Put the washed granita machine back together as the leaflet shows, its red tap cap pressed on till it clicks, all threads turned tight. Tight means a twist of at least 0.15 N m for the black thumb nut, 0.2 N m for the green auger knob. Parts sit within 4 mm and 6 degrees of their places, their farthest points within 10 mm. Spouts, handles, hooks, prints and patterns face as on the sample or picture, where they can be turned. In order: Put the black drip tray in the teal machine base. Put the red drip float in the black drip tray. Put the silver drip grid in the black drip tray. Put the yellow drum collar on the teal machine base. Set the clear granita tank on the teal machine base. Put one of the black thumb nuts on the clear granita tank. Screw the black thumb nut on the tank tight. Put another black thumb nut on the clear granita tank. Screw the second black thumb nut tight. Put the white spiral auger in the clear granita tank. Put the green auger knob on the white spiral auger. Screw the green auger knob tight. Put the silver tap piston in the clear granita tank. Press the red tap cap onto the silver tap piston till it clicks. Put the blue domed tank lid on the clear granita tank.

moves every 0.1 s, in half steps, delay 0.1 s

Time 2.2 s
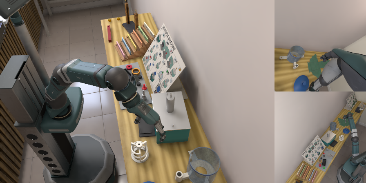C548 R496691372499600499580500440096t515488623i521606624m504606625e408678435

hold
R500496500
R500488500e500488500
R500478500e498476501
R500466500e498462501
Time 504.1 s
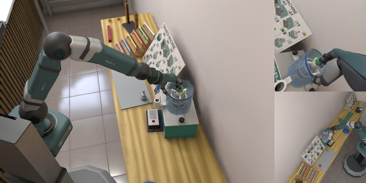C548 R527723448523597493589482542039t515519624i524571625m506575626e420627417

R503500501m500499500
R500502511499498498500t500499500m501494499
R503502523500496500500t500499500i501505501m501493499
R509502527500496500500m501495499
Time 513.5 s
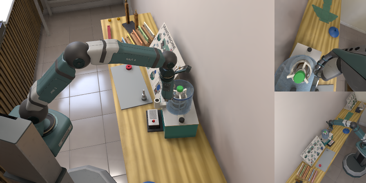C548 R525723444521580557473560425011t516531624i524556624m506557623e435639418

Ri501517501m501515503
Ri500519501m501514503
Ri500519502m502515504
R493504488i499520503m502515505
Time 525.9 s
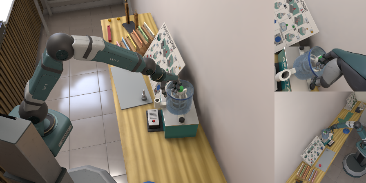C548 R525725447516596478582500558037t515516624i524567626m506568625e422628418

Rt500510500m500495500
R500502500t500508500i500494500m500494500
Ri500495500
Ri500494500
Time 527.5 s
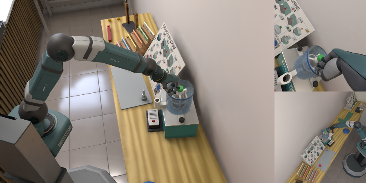C548 R524724446504599490592500539000t513541622i523545623m504545620e423629417

R506504504505508502500t506529485m501492496
Rt506529484i497489494m501492495
hold
hold
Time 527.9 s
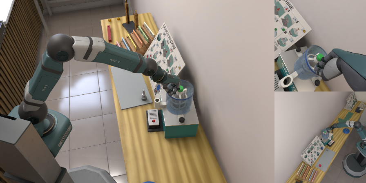C548 R524724446502600494594500534000t513542622i522545623m505545621e423629417

R504502505t506526487i498492496m500494496
Rt504508496i502506501m501507501
Rt502487502i503519502m501520504
R502502506499498498500t502479502i503522502m502525504
R501502506489482494500t502478503i502516501m501520504
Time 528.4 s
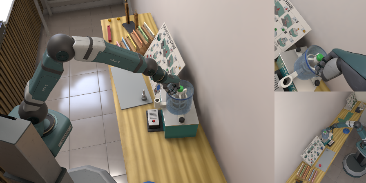C548 R525724446502600494594500534000t514540622i522552624m506551621e423629417

R495504504478466490500t502479502i501513500m500512501
R495500504471458484500t501491501
R496500506473458483500t500512500i501496500m500496500
R496502506482472488500t499511500i500496500m500497501
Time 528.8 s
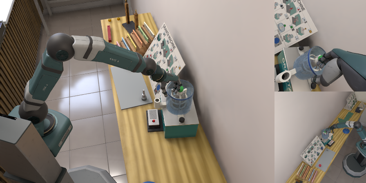C548 R525725447511598482586499552039t516517625i524572625m506570625e422628418

R500504504m500497500
Rt500507499i500495500m500496500
Rm500495500
hold
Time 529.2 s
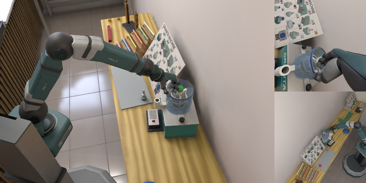C548 R525725447519595476579500562023t515528625i524567625m506566625e422628418

Rt500499500i500495500m500496500
Ri500495500m500495500
Ri500495500m500495500
Ri500495500m500495500
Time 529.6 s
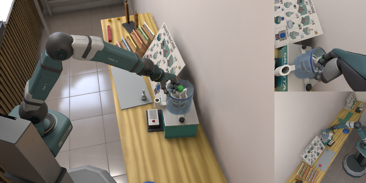C548 R525725447519595476579500562017t515529625i524561625m506560625e422628418

R500500500501502502500i500495500m500495500
R502500499507512506500i500495500m500495500
R503500497515522511500i500494500m500495500
R503500497520528511500t501506499i499497499m500498499
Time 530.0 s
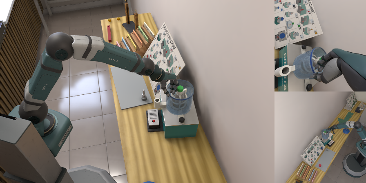C548 R525725447516596477581500559011t515529625i524555626m506554625e422628418

R503498497520530511500t502519495i498492497m499494497
R503498497519530509500t503532488i496487494m499488493
R504498498518528507500t505538482i496485492m498485491
R505498502512518503500t505533484i497490494m499490493
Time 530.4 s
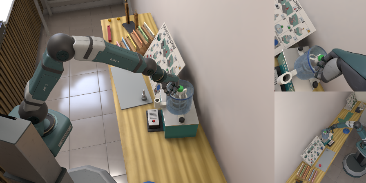C548 R524725446505599489591500541000t514534624i522546623m506547622e423629417

R504504500t505527487i498492496m498490495
Rt506528487m498490495
R505504502t502504500i501506503m501503502
Rt504517494i499499499m500497498
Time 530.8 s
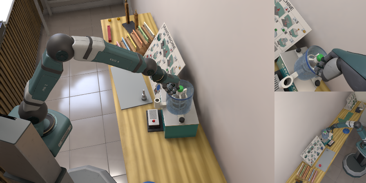C548 R524724446502600494594500534000t513541622i522544622m505545622e423629417

Rt506530485i498492495m499490494
Rt506533482i497489493m499488492
Ri497490495
Rt506530484i496493496
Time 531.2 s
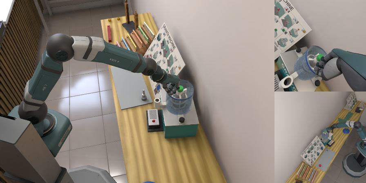C548 R524724446502600494594500534000t514541623i523544622m505546622e423629417

Rt505519491i500500499m500498497
R507502501t503497499i502513502m501514502
Rt502480502i504525503m501524503
R505502502497496499500t502476502i502522503m500521503
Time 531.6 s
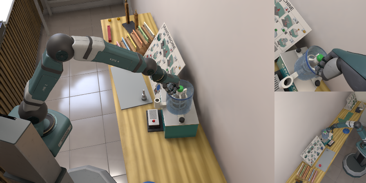C548 R524724446502600494594500534000t513541622i521549623m506549622e423629417

R499504503487482495500t501476502i502517501m500517502
R495502504478466490500i501507500m500508501
R495500504471458484500t500498500
R496502506473458483500t500512500i500495500m501496500
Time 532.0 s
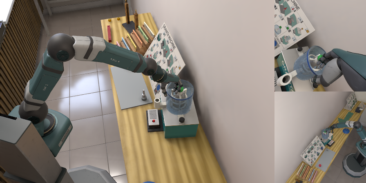C548 R525724447509598484588500548042t515515624i524573625m506571625e422628418

R496504506482472488500t500510500
Ri500494500m501496501
Rt500505500i500494500m500496501
R500502500t500504500i500494500m500496500
